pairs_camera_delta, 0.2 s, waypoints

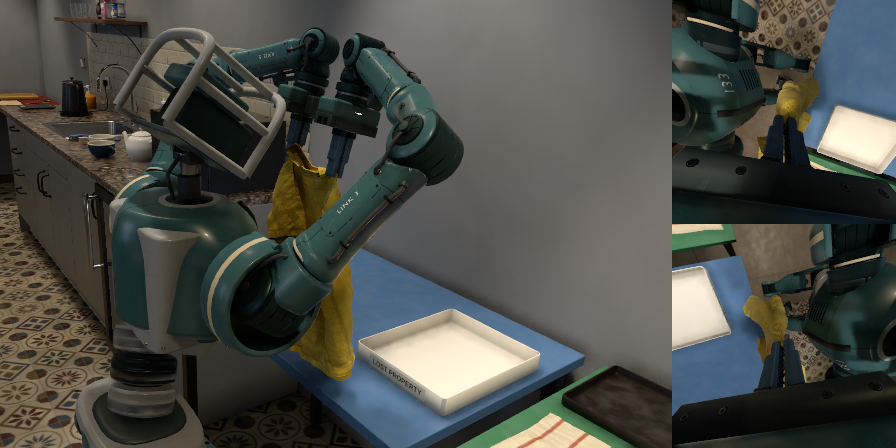R -2 -96 1059, -25 96 14, -75 -10 -66, 4. L -85 -143 1171, -26 96 14, 76 11 64, 4. Base. Camera 1507, 5 -95 -31

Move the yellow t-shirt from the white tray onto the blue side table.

R: position x=+0 y=+0 z=+1 rotation rx=-0.1 ry=+0.0 rz=+0.0 grip=-4 | L: position x=+0 y=+0 z=+1 rotation rx=-0.1 ry=+0.0 rz=+0.0 grip=-4 | base forward=-6 left=+32 turn_left=+0.0
